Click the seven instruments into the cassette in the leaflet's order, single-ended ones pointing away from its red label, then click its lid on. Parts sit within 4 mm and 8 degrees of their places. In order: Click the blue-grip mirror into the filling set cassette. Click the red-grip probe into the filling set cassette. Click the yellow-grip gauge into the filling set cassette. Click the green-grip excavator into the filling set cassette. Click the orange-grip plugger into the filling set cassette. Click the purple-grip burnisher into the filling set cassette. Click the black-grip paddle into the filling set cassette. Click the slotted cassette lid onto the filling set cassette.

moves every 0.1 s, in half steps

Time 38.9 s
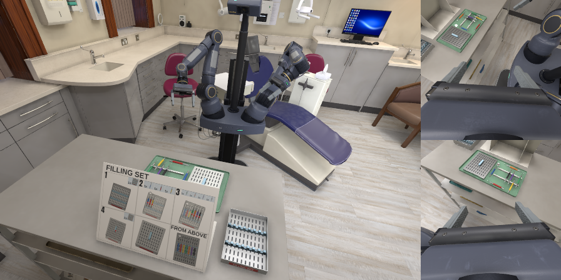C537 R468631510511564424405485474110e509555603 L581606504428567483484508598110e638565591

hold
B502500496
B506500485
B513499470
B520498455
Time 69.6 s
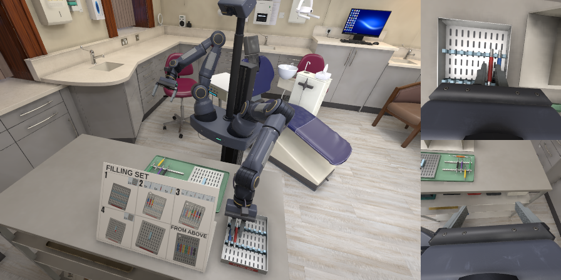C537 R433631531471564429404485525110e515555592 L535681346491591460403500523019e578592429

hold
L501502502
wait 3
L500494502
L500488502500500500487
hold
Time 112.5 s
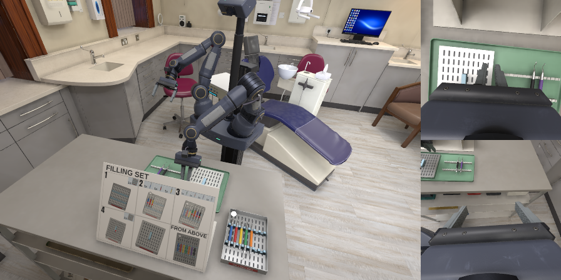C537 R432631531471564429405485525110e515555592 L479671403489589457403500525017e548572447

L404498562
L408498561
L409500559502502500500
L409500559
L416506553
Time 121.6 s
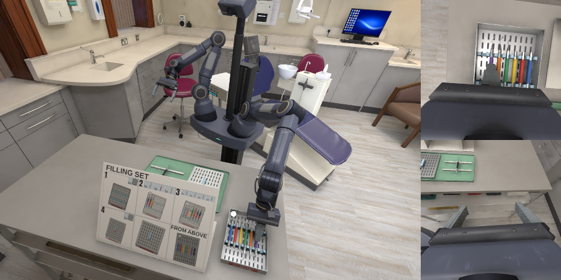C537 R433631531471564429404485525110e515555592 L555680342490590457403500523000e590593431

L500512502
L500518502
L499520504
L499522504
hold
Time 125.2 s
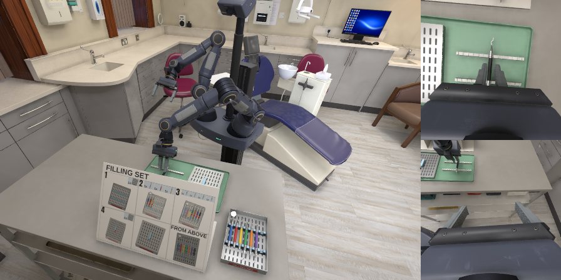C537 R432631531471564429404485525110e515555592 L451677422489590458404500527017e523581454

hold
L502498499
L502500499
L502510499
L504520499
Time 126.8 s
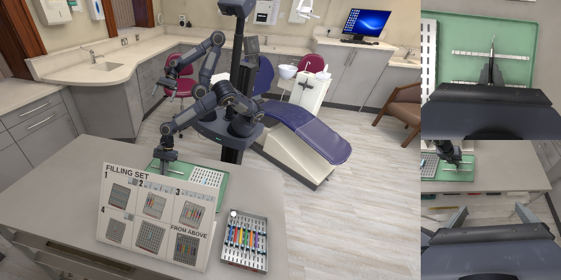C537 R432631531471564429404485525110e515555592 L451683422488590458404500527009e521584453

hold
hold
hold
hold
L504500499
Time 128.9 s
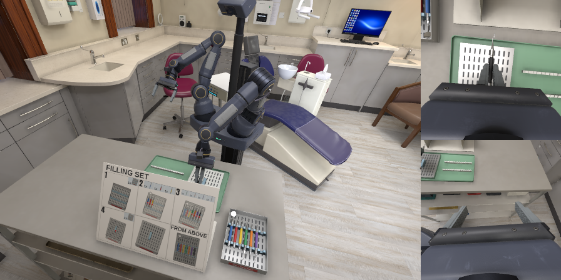C537 R432631531471564429404485525110e515555592 L499671399489590458403500525009e559567449

L598498438
L593498435
L592498429
L587498427500498500500
L586496423
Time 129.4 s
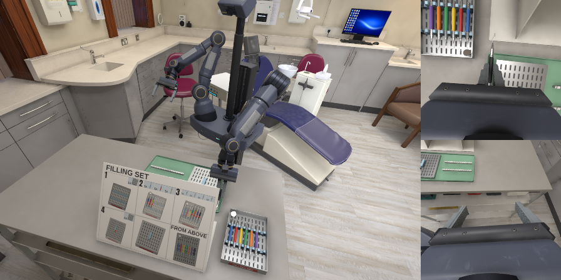C537 R432631531471564429404485525110e515555592 L523672381490590458403500524009e574569447

L582498422
L581498417
L577498414
L573498415
L576498414498498500500
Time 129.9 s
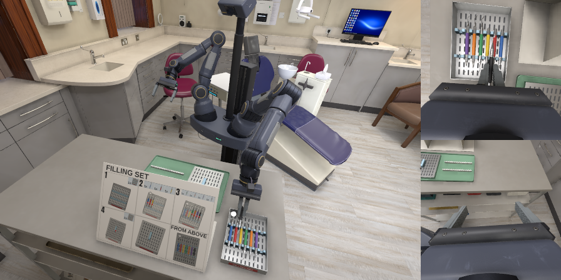C537 R433631531471564429404485525110e515555592 L543672360490590458403500524009e585577441

L573498415
L569506423
L558516434
L540528455
L523532475
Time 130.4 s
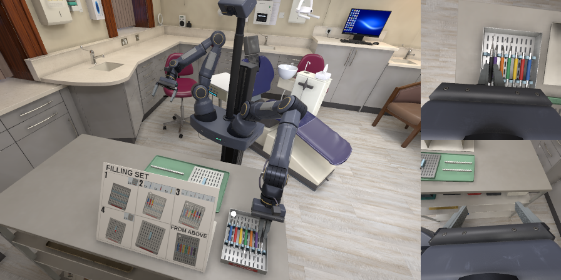C537 R433631531471564429404485525110e515555592 L559675341490590458403500523009e591590433

L508522492
L502506499
L500498502
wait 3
L499496504
L497496503
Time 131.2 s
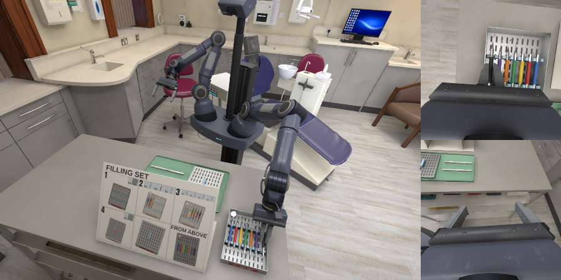C537 R433631531471564429404485525110e515555592 L560678340490590457403500523009e591593432

L497496503
hold
hold
L501504504
L501510504500500502510
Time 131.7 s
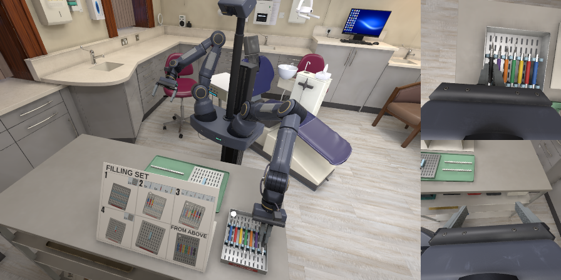C537 R433631531471564429404485525110e515555592 L560679340490590457403500523009e591593432

L501516504500500500505
L499514504500500500500
L497508503
hold
hold
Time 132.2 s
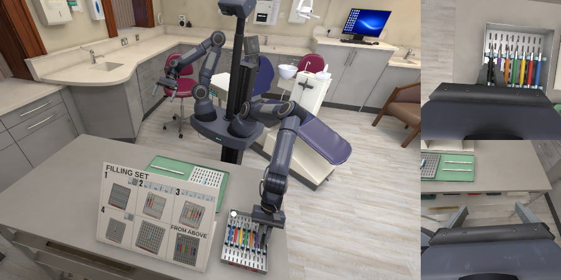C537 R433631531471564429404485525110e515555592 L560682341490590457403500523014e591594431

hold
hold
L501494502
L501488502500500500486
hold
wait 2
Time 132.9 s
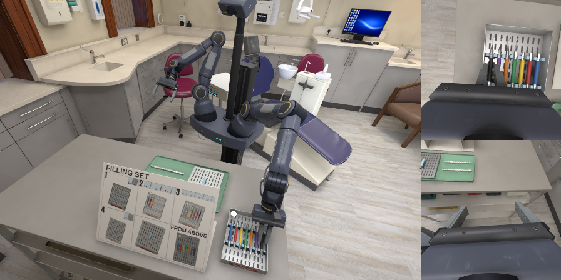C537 R433631531471564429404485525110e515555592 L560680341490590457403500523007e592593432

hold
hold
L500498502
L500504502
L498512501
L500518502
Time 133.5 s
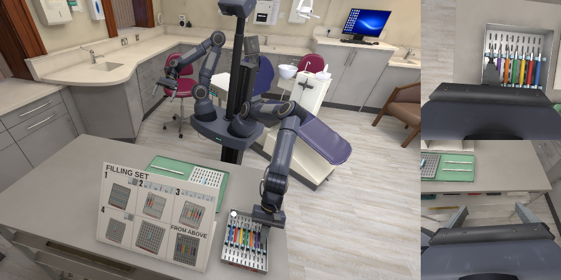C537 R433631531471564429404485525110e515555592 L560681340490590457403500523000e591594431

L499520504
L499522504
hold
hold
L499498504
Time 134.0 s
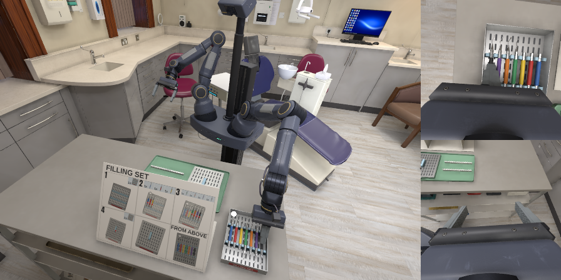C537 R433631531471564429404485525110e515555592 L560681340490589456403500523000e591594431

L496474507
L485444519e491460520
L467426539500500500531
L449446563
L434478580502502499500
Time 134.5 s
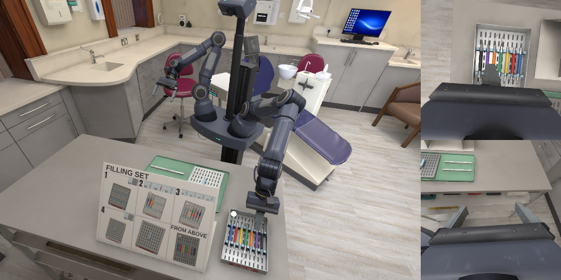C537 R433631531471564429405485525110e515555592 L552670350490590457403500523000e589584437

L430498589
L428498589502502500500
L428498589502502500500
L428498589504502501500
L428498589
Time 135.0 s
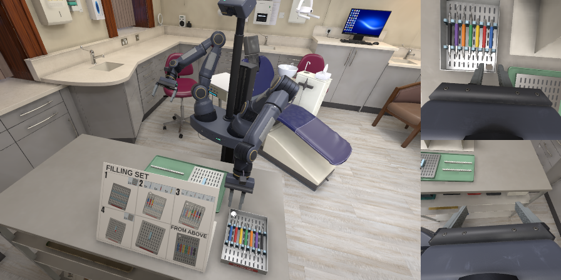C537 R433631531471564429405485525110e515555592 L533670372489591460403500525031e582573444

L428498587502502499500
L428498589502502499500
L428500589502502499500
L427500591
L428500587502502500500
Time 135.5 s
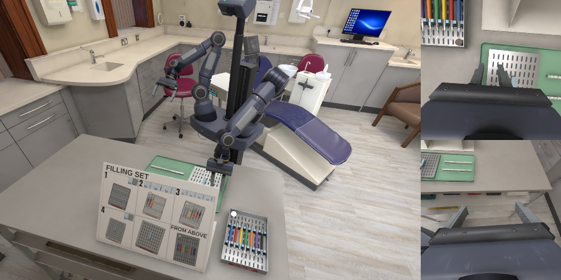C537 R432631531471564429405485525110e515555592 L515670394490591461403500526031e572566450

L431502584
L437508577502502500500
L455520557502500499500
L473528534
L490522514502500500500
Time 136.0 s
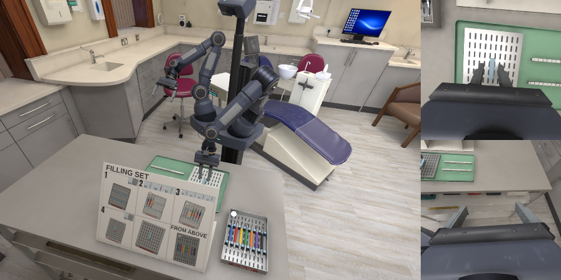C537 R432631531471564429404485525110e515555592 L503675408490592462404500527031e562566451

L499510506
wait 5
L502498500
hold
L502500500
hold
hold
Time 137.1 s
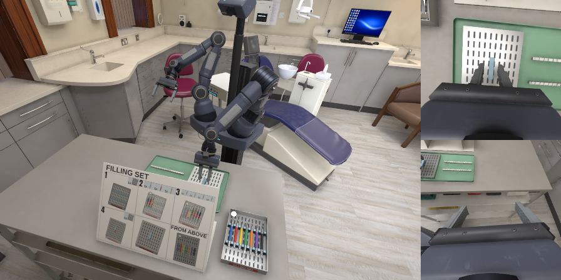C537 R432631531471564429404485525110e515555592 L503676408489592463404500527031e561566450

L500512500
L500528502
L501536502
L501532502
L502518500
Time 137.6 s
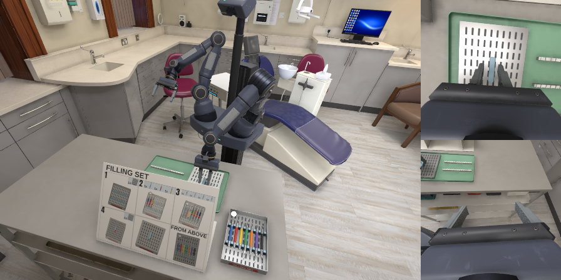C537 R432631531471564429404485525110e515555592 L503682408489592463404500527031e558569448

hold
hold
L501498502500500500469
hold
hold
hold
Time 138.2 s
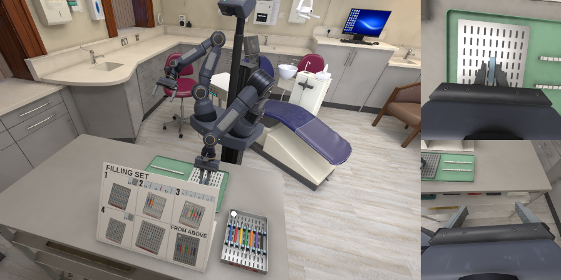C537 R432631531471564429404485525110e515555592 L503683408489592463404500527014e557569448

hold
hold
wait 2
L502474500
L504450499
L522430485
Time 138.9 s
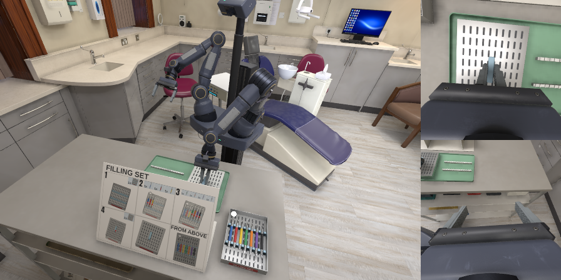C537 R432631531471564429404485525110e515555592 L503678408489592463404500527014e560568449

L547432469
L572456450500498500500
L586482439
L593498433
L590498430498498500500
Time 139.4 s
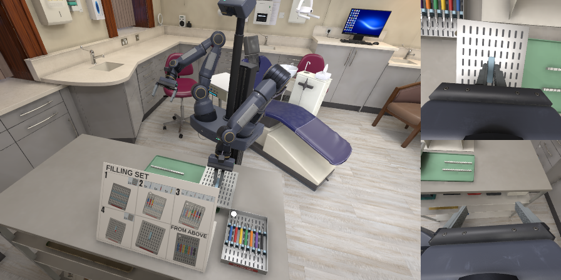C537 R432631531471564429404485525110e515555592 L521670395490592463404500526014e575565452

L581496424498496500500
L576496414
L563496407
L552498402500498500500
L539496394
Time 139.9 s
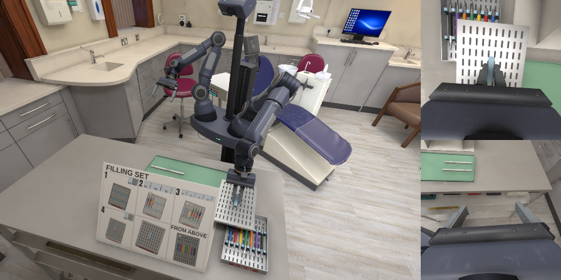C537 R433631531471564429404485525110e515555592 L538670373491592463403500524014e583571446

L530498392
L525498393498498501500
L521500400
L518508422498498500500
L510518453
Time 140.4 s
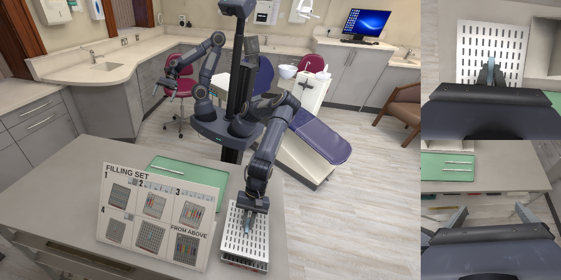C537 R433631531471564429404485525110e515555592 L545671347491592463403499523014e583587433

L503512478
hold
hold
L499496504
hold
hold
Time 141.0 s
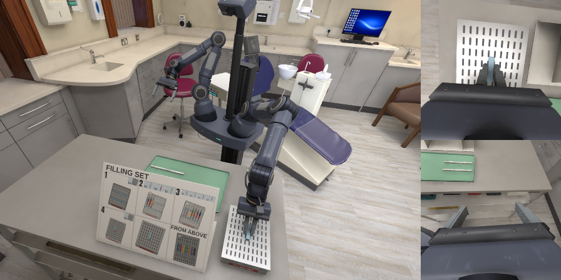C537 R433631531471564429404485525110e515555592 L545673344491592462403500523014e583590432

L499496504
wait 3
L500504502
L499510504
L499514504500500502500
L499512504
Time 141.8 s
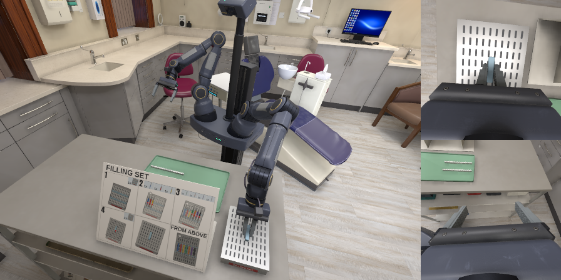C537 R433631531471564429404485525110e515555592 L545676344491592462403500523014e583591431

L500512502
L500512502
hold
hold
L501508502
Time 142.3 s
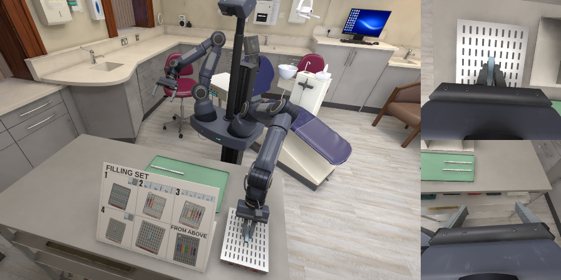C537 R433631531471564429404485525110e515555592 L545678344490592462403499523014e583592430

L501518502
L501528502
L501536502
hold
L501536504
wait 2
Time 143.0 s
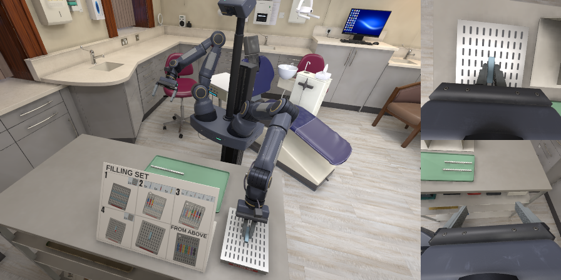C537 R433631532471564428404485525110e515555592 L545678344490591460403499523014e583592430

L501542504
L501548504
hold
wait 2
L500526502
L499508504
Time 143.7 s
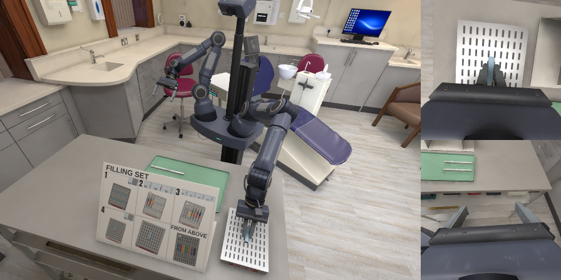C537 R433631532471564428404485525110e515555592 L545679344490591460403500523014e583592430

L499498504
L499490504
L500488502
L500488502
hold
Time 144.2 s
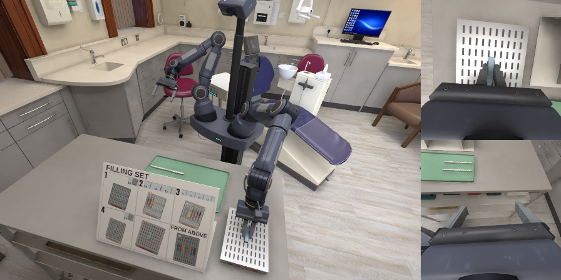C537 R433631531471564429404485525110e515555592 L545678344490592463403499523014e583592430

hold
hold
hold
L499496504
L499502504498500500525
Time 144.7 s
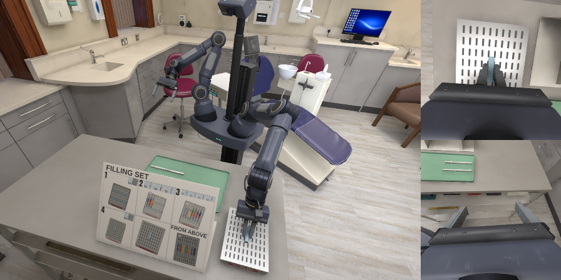C537 R433631531471564429405485525110e515555592 L545679344490592462403499523014e583592430

hold
hold
hold
L501502502
hold
